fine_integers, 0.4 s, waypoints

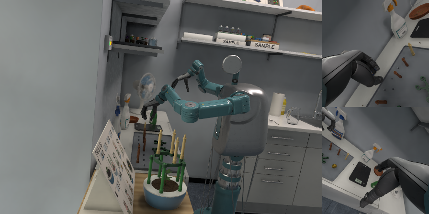R 411 -290 347, 0 0 -100, 100 0 0, 96, tips 15 -12 123, 21 106 124, 4 106 125. L 588 79 188, 2 -1 -100, -98 20 -2, 20, tips 15 -29 124, 22 -65 125, 4 -64 125. Base. Camera 417 1711 607, 6 -98 -20, -99 -9 12
41063,-29028,34728,22209,22209,-10,9600,1504,-1201,12308,2122,10563,12425,404,10632,12533,58784,7943,18760,-19755,24252,-307,2034,1480,-2915,12436,2161,-6453,12530,428,-6444,12518,0,0,0

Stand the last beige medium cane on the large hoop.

41061,-29040,34701,22212,22217,2,9600,1500,-1198,12309,2123,10560,12426,403,10630,12534,60941,382,15434,-18824,24925,-417,1978,1480,-2944,12438,2159,-6459,12528,432,-6377,12460,13,-76,-1
